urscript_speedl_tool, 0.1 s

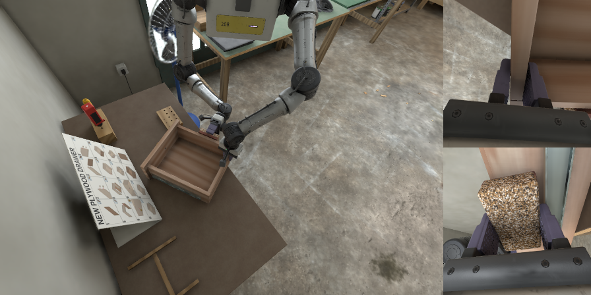R -16 828 589, -41 0 -91, -2 100 1, 54. L 76 828 478, -2 100 1, -85 -2 53, 20. Base. Camera 1700, 4 85 53, 100 -5 0

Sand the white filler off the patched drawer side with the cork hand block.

speedl(in_tool([0.220, 0.002, -0.004, 0.00, 0.00, 0.00]), a=5) # right
rq_move(134) # right
speedl(in_tool([0.000, 0.000, 0.000, 0.00, 0.00, 0.00]), a=5) # left
rq_move(255) # left
set_base([0.000, 0.000, 0.00])
